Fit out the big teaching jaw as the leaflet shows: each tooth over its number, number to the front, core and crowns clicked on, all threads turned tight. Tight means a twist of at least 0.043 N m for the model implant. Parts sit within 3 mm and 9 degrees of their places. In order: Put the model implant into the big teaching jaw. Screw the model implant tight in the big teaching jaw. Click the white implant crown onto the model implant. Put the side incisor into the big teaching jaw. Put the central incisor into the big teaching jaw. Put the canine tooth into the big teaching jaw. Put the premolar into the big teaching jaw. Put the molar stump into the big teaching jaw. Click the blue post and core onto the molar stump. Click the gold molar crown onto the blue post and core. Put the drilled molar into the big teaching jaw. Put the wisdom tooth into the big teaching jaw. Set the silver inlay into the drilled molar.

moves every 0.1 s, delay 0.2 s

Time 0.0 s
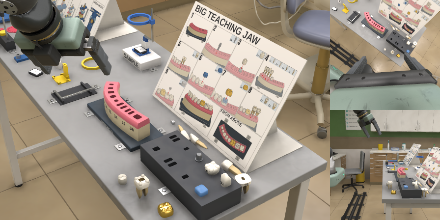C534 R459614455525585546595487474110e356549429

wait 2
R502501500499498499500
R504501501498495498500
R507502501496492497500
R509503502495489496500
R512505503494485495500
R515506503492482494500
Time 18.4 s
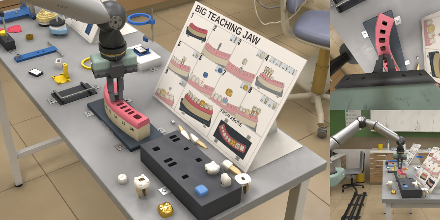C534 R467682535500600500598500522011e393585497

hold
hold
R498499504501499500510
hold
hold
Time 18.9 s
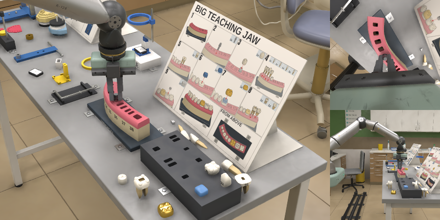C534 R466682535500600499600500506011e392586499

hold
R500500500500489501500
R500500500500469500500
R500500499500454500500
R499500500500450500500
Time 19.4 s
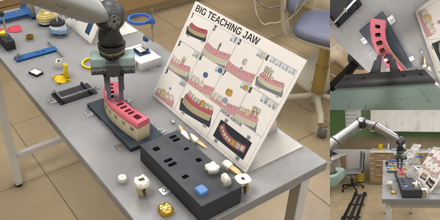C534 R466681536499600500599500513021e392586498

R501500500500450500500
R500500500500450500500
R500499500501451500500
R500500500501451500500e508497491
R500500500500450500500
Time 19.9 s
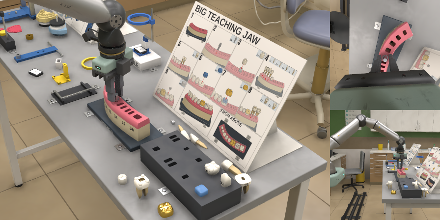C534 R466681535500600500550500587021e398582492

R499500501500450500500
R500500500500450500500
R501500500500451500500
R500500500500451500500
R500500500500450500500
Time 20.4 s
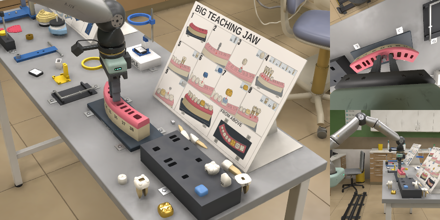C534 R466681536500600500458500591021e403581486

R500500500500450500500
R500500500500450500500
R500500500501450500500
R500500500501450500500
R500500500500451500500
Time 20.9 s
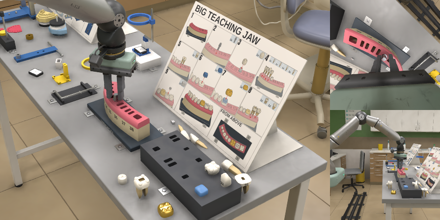C534 R466681536500600500402500519021e408580480

R500500500500451500500
R500500500500450500500
R500500500500450500500
R500501500500462500500
R500501500500482500500
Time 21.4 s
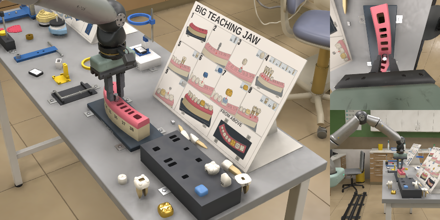C534 R466681536499600500428500431021e414580474

hold
hold
R500501500501500500479
hold
hold
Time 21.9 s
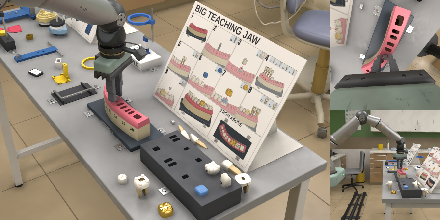C534 R466681536499600500456500410021e416581473

hold
R500500500500504500500
R500500500500521500500e493498508
R500500500500540500500
R500500500499548500500
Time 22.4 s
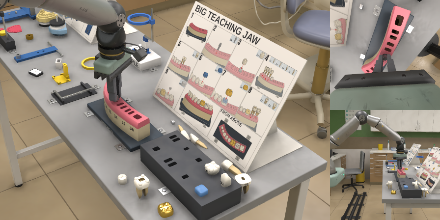C534 R466682535499600501454500411011e416581472

R500500500499550500500
R499500499499550500500
R499500499499550501500
R499500499500550501500
R498499499499550501500
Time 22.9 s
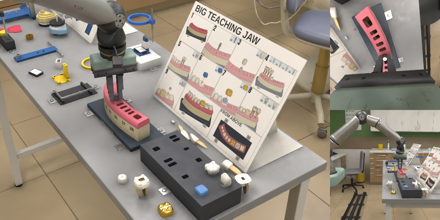C534 R466682536500600501403500478011e411580478

R498499499499550501500
R497499499500550501500
R497499499500549501500
R496499500499549501500
R496499500499550501500
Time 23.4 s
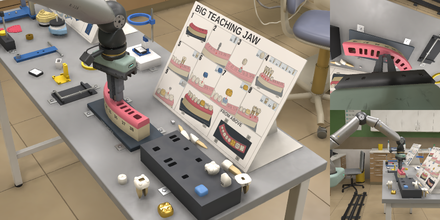C534 R467682536500600501426500567011e405580484

R496499500500550501500
R496499501500550501500
R496499501500549501500
R496499502500549501500e488505513
R496499502500550501500e488505514
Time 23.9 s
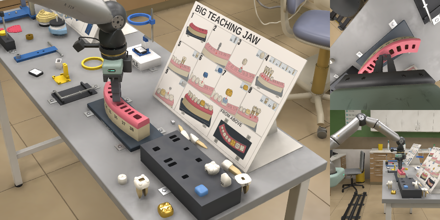C534 R467682535501600500511500599011e400582489

R496499503501550501500e489505512
R496499503501549501500
R497499503501549501500
R497499504501546501500
R497498504501529501500
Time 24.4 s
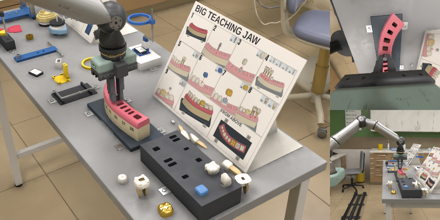C534 R467682535500600500587500549011e394585496

hold
hold
hold
R498498504501499500510
hold
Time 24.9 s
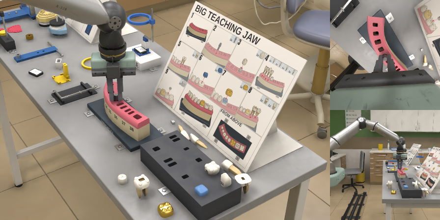C534 R466682535500600500600500506011e392586499

hold
R500501499500500501500
R500501500500489501500
R500501500500468500500
R501500499500454500500
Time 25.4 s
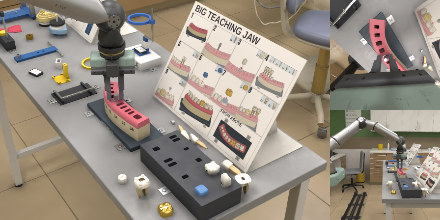C534 R466681536500600500600500506021e392586499

R500499500500450500500
R500499500501451500500
R500500500501451500500
R500500500500450500500
R500500500500450500500
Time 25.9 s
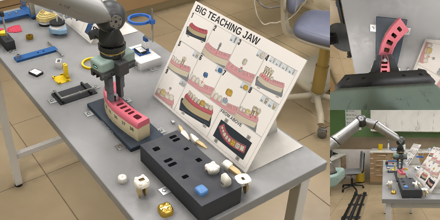C534 R466682536500600500566500575021e396583493

R500500500500450500500
R500500500500450500500e507497492
R500500501500450500500
R500500500500450500500
R500500499501451500500
